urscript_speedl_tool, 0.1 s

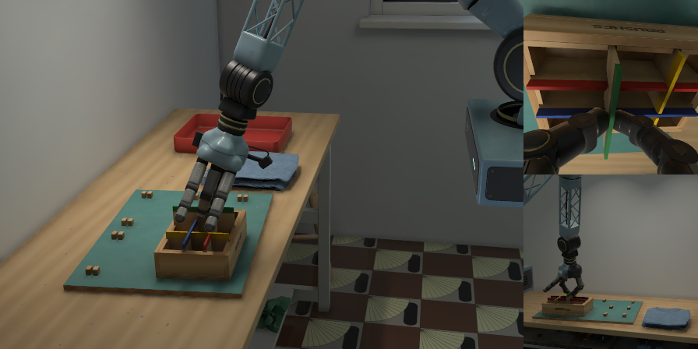R -138 639 1460, -35 93 -8, -9 -11 -99, 0, tips 0 -12 175, 30 126 156, 0 8 177, -30 119 162. Camera 755, -1 36 93, 100 3 0

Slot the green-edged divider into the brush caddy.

speedl(in_tool([0.010, -0.004, 0.024, 0.00, 0.00, 0.00]), a=5)
rq_move(255)
set_thumb([0.000, 0.000, 0.000])
set_index([0.000, 0.000, 0.000])
set_middle([0.000, 0.000, 0.000])
set_ring([0.000, 0.000, 0.000])
